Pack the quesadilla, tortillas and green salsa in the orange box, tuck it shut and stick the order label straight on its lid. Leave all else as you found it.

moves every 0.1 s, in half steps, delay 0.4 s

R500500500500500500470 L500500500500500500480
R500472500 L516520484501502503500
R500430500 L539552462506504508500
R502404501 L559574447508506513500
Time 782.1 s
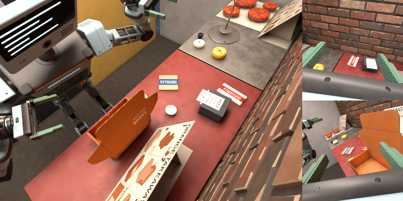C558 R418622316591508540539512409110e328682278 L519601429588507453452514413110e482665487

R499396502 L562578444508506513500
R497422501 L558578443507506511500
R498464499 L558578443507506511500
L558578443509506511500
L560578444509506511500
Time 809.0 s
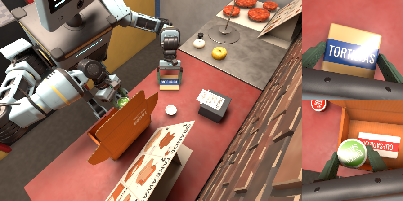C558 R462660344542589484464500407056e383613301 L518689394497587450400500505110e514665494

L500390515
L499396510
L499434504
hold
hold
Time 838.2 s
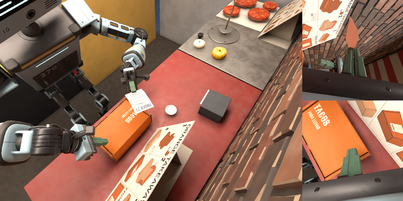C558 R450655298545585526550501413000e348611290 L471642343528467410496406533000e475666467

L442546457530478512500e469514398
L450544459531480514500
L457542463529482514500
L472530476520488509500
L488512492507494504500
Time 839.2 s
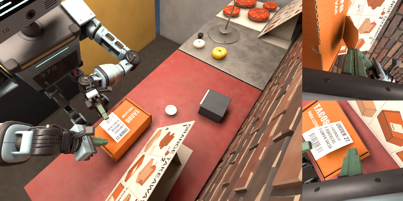C558 R450655298545585527550501413000e348611290 L446660325557510418508401494000e463673428

R529516541500502500500 L501528509
R544528566e542500520 L500544513502502501500
R550536575e547498525 L499540510
R545540565501502498500e540508521 L496528505
R530544543
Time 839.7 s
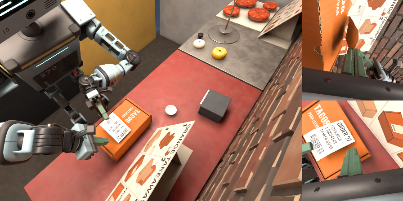C558 R452657302545585526550501413000e351612291 L446662326557510418508401494000e463674429

R516544524
R506534508
R501522503
hold
hold
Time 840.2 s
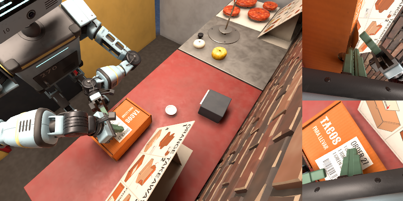C558 R462668316546585526549501413000e360614296 L445668327556510418508401493000e462677432

L500498500500500500512
L500496500
L500496500
L496504507
L482498536e505502516
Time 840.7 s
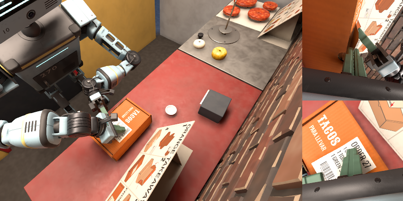C558 R462670316547585526548500413000e360616296 L446668327556510418508401493002e462677432

L467490571e507506530
L459472582e505506525
L462456568501500498538
L477468539
L491488514
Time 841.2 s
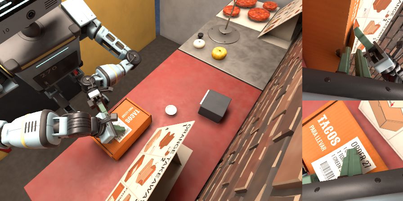C558 R462670316547585526548500413000e360616296 L442666335556510418508401493012e463677435

L499498502
hold
hold
R501506498
R501494498
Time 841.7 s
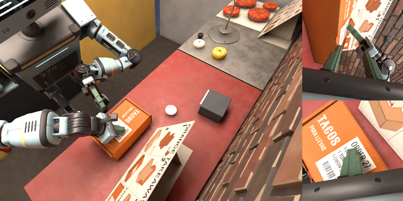C558 R462670316547585526548500413000e360616296 L437660344556510418508401493050e464677436

R495480503
R472480523
R451492541
R463506530
R488512511
R500520500
R501522498
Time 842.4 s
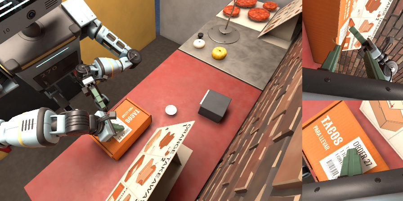C558 R458667319546585526549500413000e356612294 L437660344556510418508401493050e464677436

R500514500
R500506500
R500494500
R494480505
R471480524e478472495
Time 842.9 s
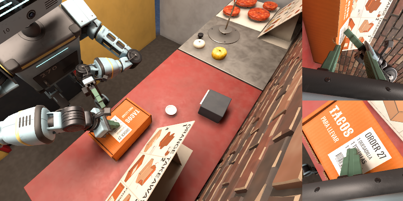C558 R455670322547585526548500413000e355613293 L437660344556510418507401493050e464677436

R449492542
R461504532
R486514510
R502520501
R503522499
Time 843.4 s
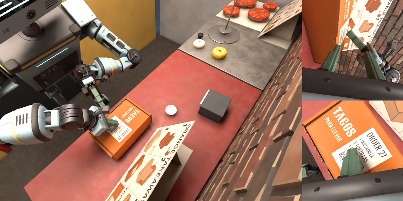C558 R451667325546585526548500413000e351609292 L437660344556510418508401493050e464677436

R500514500
hold
hold
hold
hold
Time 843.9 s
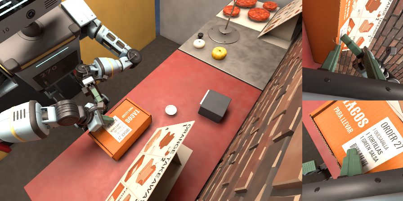C558 R448670328547585526548500413000e351610291 L437660344556510418507401493050e464677436

R491474495499500502540
R483440488499500502540
R469424480500500500540
R450436472500500500539
R444442465e437478486
R442444465e436476490
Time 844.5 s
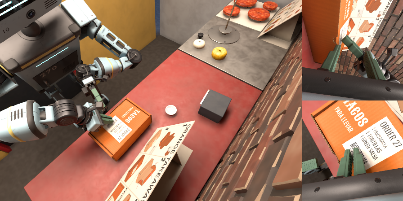C558 R447664327546585526548500412020e348607291 L437660344556510418508401493050e464677436

R442444465
R447446468
R469468480
R490490493
hold
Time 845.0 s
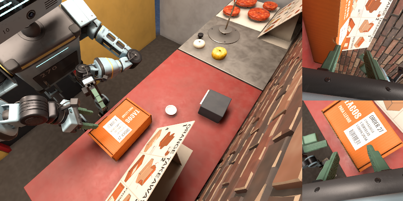C558 R432648318547585525548500412059e331602288 L437660344556510418508401493050e464677436

hold
hold
hold
hold
hold
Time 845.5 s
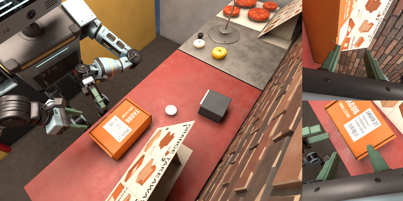C558 R428644316546585526548500413059e327601287 L437660344556510418508401493050e464677436

hold
hold
hold
hold
hold
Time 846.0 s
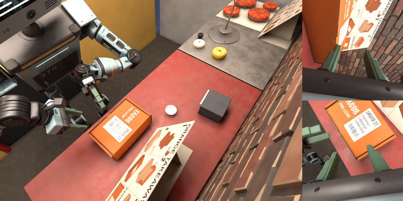C558 R428644316546585526548500412059e327601287 L437660344556510418508401493050e464677436

hold
